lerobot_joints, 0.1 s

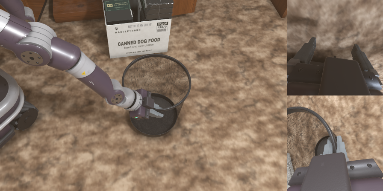R joints 56 71 45 31 -30 -12 40, 417 -684 264, 46 -51 -72, -85 -48 -20, 11. L joints -34 84 22 55 0 19 34, 410 -47 153, 0 0 -100, 0 -100 0, 94. Torso joints 260. Camera -36 -916 1170, 45 30 -84, 58 -82 2
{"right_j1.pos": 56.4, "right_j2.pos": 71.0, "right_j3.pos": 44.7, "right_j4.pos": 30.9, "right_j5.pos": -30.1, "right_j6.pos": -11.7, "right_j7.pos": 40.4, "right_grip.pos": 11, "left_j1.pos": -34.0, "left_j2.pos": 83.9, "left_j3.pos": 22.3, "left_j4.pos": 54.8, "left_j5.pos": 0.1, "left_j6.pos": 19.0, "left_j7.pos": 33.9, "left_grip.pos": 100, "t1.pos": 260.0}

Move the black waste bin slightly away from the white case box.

{"right_j1.pos": 56.8, "right_j2.pos": 73.3, "right_j3.pos": 41.9, "right_j4.pos": 32.5, "right_j5.pos": -32.8, "right_j6.pos": -13.3, "right_j7.pos": 43.3, "right_grip.pos": 0, "left_j1.pos": -33.9, "left_j2.pos": 83.9, "left_j3.pos": 22.3, "left_j4.pos": 54.7, "left_j5.pos": 0.1, "left_j6.pos": 19.0, "left_j7.pos": 33.9, "left_grip.pos": 100, "t1.pos": 260.2}
